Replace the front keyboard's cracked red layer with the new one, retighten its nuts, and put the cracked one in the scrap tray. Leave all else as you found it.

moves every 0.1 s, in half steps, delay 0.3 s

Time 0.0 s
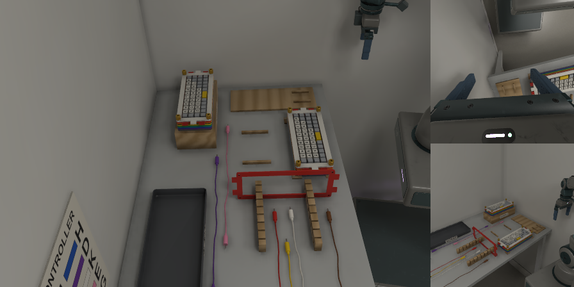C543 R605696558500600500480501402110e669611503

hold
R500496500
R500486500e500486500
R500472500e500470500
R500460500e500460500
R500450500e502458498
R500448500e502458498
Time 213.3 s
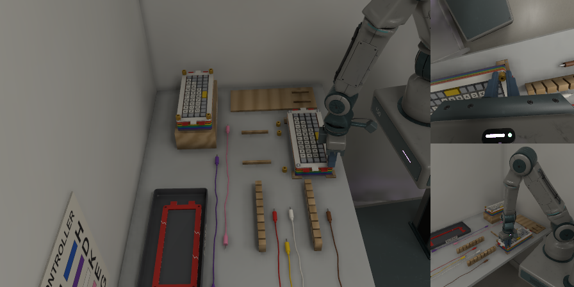C543 R567736469500600499464500407014e596594462

R500500502500610502500
R500500502500610502500
R500500502500608502500e518516458
R500500502500608502500
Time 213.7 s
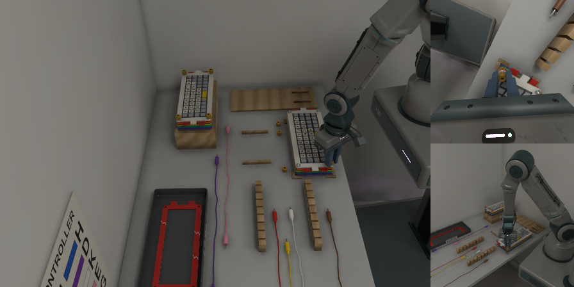C543 R567736469500600500407500463014e599597453

R500500502500610502500
R500500502500610502500
R500500502500610502500e517518466
R500500502500610502500
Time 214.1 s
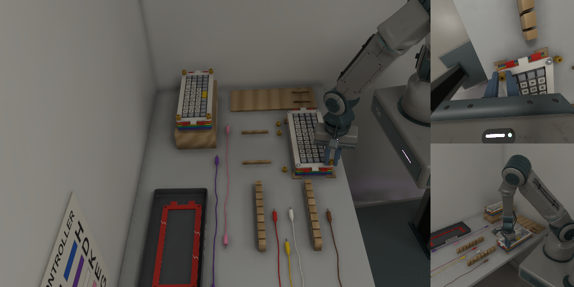C543 R567736469501600500409501542014e603600445

R500498502500610502500
R500498502500584502500
R500498500502542502500
hold
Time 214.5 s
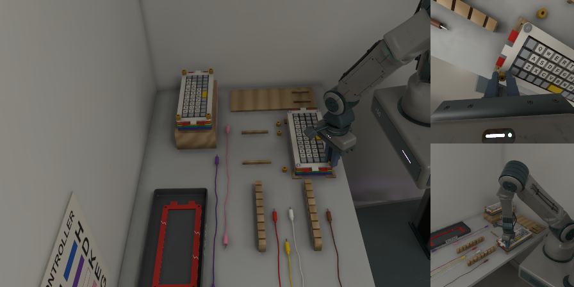C543 R567736470500600499468501595014e605604439

R500498500500500500500
hold
hold
R500498500500494500512
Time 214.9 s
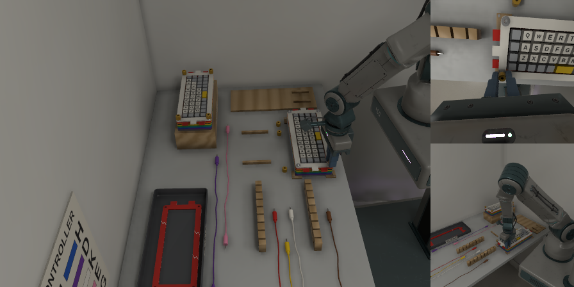C543 R567736470500600500486500599014e606605438

R500498500500482500500e500500498
R500500502500448498500
R500502502502414498500
R500500502502398500500
R502498500500394500500e492482529
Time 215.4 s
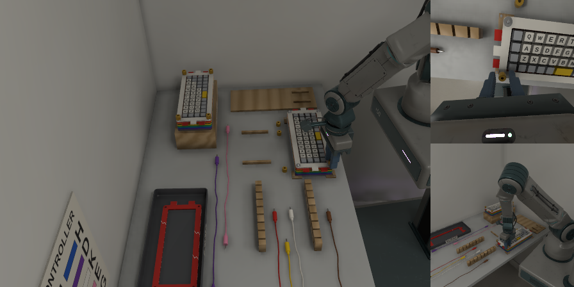C543 R567736470500600500476500597026e606604438

R502500500500394498500
R500500500502394498500
R498500500500394498500
R500500502500394498500
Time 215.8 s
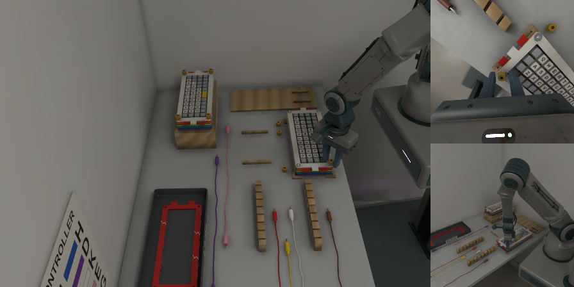C543 R567736470500600500416500554026e603601444

R500500502500394500500e485486534
R500500500500394500500
R500500500500394498500
R500500500500394498500
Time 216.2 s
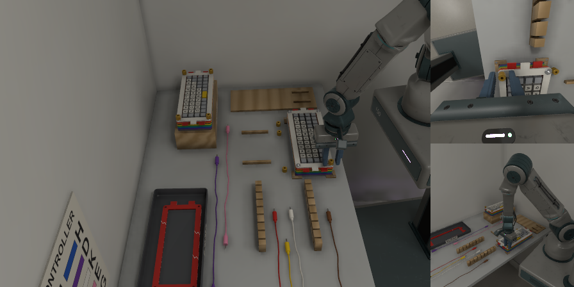C543 R567736470500600500402500479026e600597452

R500500500500394498500
R500500500500394500500
R500500500502394500500
R500500502502396498500
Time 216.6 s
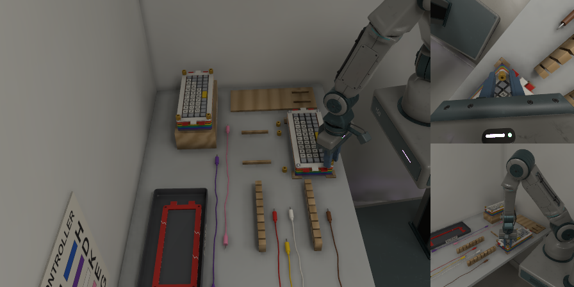C543 R567736470500600500446500416026e596595460

R500498500500396498500
R500500500500394498500
R502500500500394498500
R500500500500396500500
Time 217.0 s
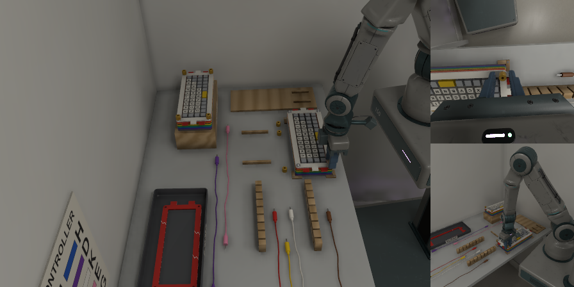C543 R567736470500600500521500402026e594593467

R500500500500396500500
R500500500500394498500e493498519
R500500500500394498500
R500500500500396500500
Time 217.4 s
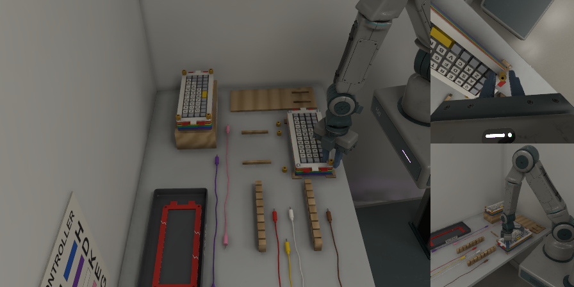C543 R567736470500600500584500446026e591592473

R500500500500396500500
R500500500500396500500
R500500500500394498500
R500498500500394498500e493500519
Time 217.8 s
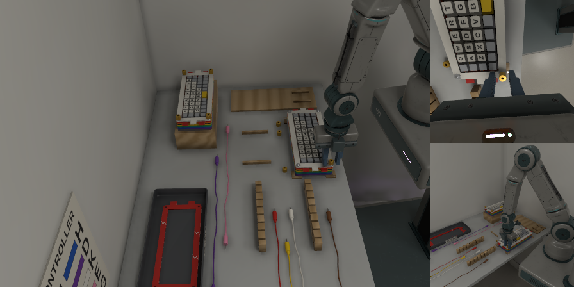C543 R567736470500600500598500522026e590592478

R500500500500396500500
R500500500500396500500
R502500500500394498500
R500500500498394498500
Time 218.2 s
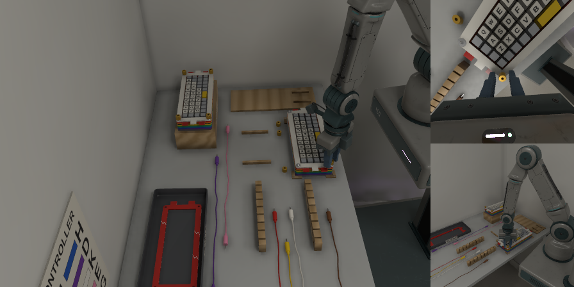C543 R567735470500600500553500585026e588592482

R500500500498396500500
R500500500500404500500
R502500500500438500500
R500500500
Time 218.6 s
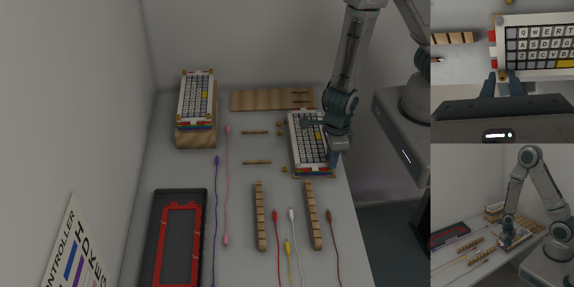C543 R567735470500600500478500597026e585593488

hold
hold
R500500500500502500474
R500500500500500500500
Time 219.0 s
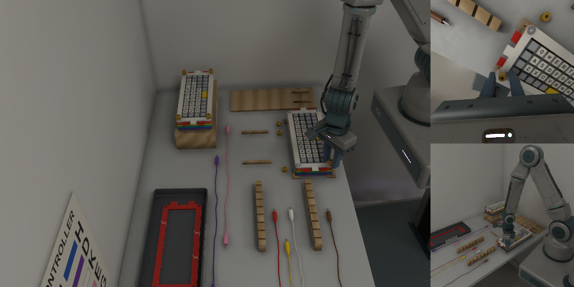C543 R567735470500600500444500583026e585593491

hold
hold
R500500500500514500500
R500500500500536500500
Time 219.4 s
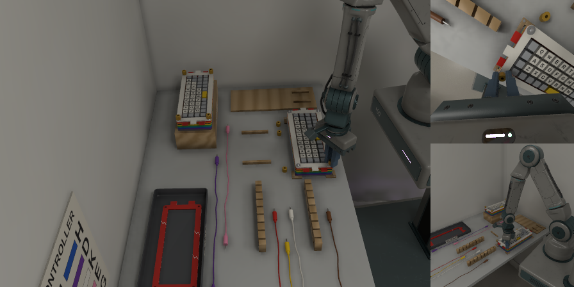C543 R567735470500600500444500583013e585593491

R500500500500562500500
R500500500500588500500
R500500500500604500500
R500500500500608500500
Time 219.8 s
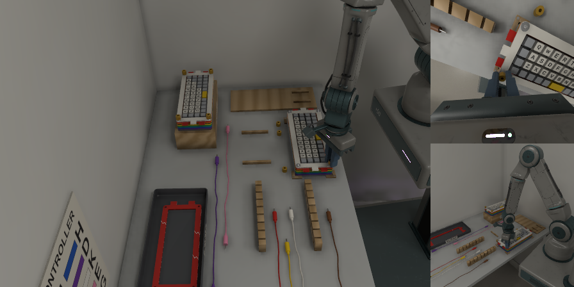C543 R567735470500600500466500594013e585593489

R500500500500610500500
R500500500502610500500
R500500500502610502500e513498466
R500500500500608502500
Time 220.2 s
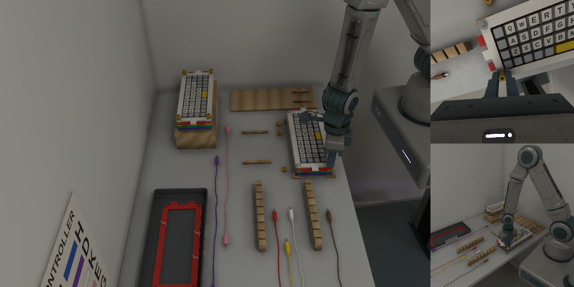C543 R567736470500600500544500590013e587592484

R500500500500608500500
R500500500500610500500
R498500500500610500500
R498500500500608502500e510502471
